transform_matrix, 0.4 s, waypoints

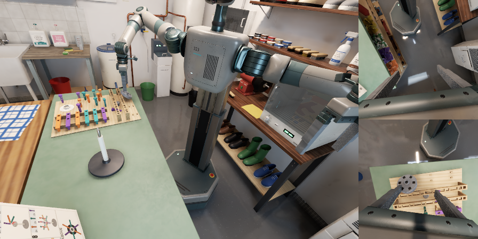R 222 -547 1032, 0 0 -100, 70 72 0, 112. L 361 552 1265, 0 0 -100, -71 71 0, 128. Base. Camera 915 374 1595, -68 -42 -60, -58 81 10
right matrix: -0.719 0.695 0.001 0.222 0.695 0.719 0.002 -0.547 0.000 0.002 -1.000 1.032; gripper: 0.112
left matrix: -0.709 -0.705 0.000 0.361 -0.705 0.709 -0.002 0.552 0.001 -0.002 -1.000 1.265; gripper: 0.128
base: 0.000 0.000 0.000

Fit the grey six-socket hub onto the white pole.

right matrix: -0.720 0.694 0.002 0.222 0.694 0.720 0.005 -0.547 0.002 0.005 -1.000 1.031
left matrix: -0.709 -0.705 0.003 0.361 -0.705 0.709 -0.001 0.552 -0.002 -0.003 -1.000 1.265
base: 0.015 0.039 -0.193
